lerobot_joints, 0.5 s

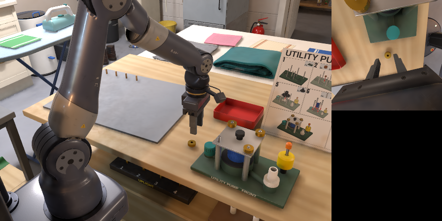R joints 22 31 95 0 54 62, 447 -158 85, 1 0 -100, -100 -10 -1, 40. Torso joints 487. Base. Camera -275 -528 651, 70 47 -53, 54 -84 -4
{"j1.pos": 22.3, "j2.pos": 30.8, "j3.pos": 95.0, "j4.pos": 0.1, "j5.pos": 53.9, "j6.pos": 61.9, "grip.pos": 36, "t1.pos": 486.6, "forward.pos": 0.0, "left.pos": 0.0, "turn_left.pos": 0.0}

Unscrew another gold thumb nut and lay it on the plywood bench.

{"j1.pos": 31.4, "j2.pos": 28.8, "j3.pos": 80.6, "j4.pos": -0.2, "j5.pos": 70.2, "j6.pos": 111.7, "grip.pos": 36, "t1.pos": 486.6, "forward.pos": 0.0, "left.pos": 0.0, "turn_left.pos": 0.0}
